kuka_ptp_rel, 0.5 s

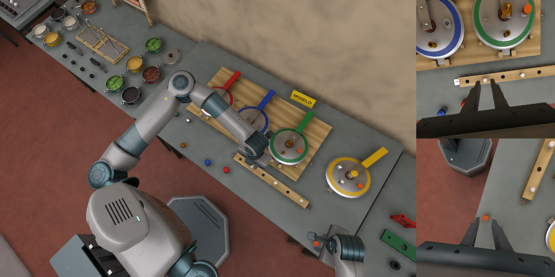R joints 85 85 -82 122 -89 93 113, 434 -491 912, 0 0 -100, 97 24 0, 36. L joints 101 5 -99 99 -81 80 -82, 512 -95 919, 0 -1 -100, 10 -100 1, 29. Torso joints 641. Base. Camera 254 -238 1961, 19 34 -92, 68 -72 -12

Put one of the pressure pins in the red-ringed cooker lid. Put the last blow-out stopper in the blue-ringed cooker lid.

R: PTP_REL {A1 -3.60, A2 0.02, A3 -1.92, A4 0.06, A5 -3.16, A6 -4.52, A7 0.04}
L: PTP_REL {A1 -2.69, A2 -0.17, A3 -2.04, A4 0.31, A5 -3.08, A6 -1.90, A7 0.71}
